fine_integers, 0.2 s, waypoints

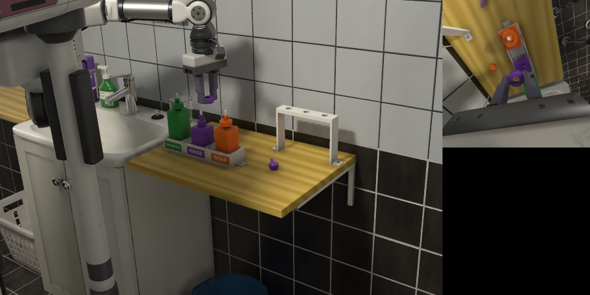R 639 -152 879, 0 0 -100, -92 39 0, 31. Base. Camera -685 -855 1363, 82 42 -39, 43 -90 -5
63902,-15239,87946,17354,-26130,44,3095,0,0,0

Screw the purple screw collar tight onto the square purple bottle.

62790,-13958,88046,21565,-22852,-59,41,-14,2,0
